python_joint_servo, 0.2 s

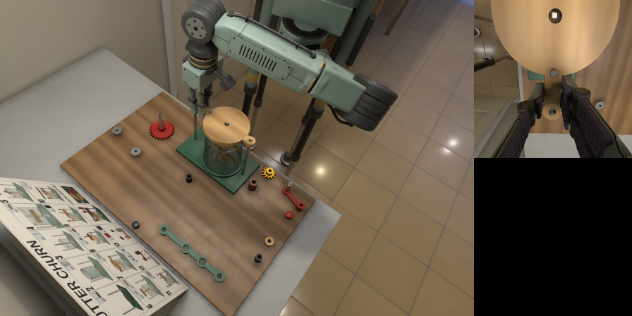R joints -39 112 63 122 -123 -100 14, 523 -169 197, 1 1 -100, 96 -27 1, 20. Torso joints 618. Base. Camera 1025 50 807, -54 -11 -84, -36 93 11
arm.servo_j([-0.678, 1.949, 1.092, 2.135, -2.142, -1.742, 0.242])
arm.gripper.move(0.020)
torso.move(0.618)
base.move(0.000, 0.000, 0.000)

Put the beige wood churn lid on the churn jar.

arm.servo_j([-0.677, 1.943, 1.101, 2.145, -2.133, -1.737, 0.239])
arm.gripper.move(0.011)
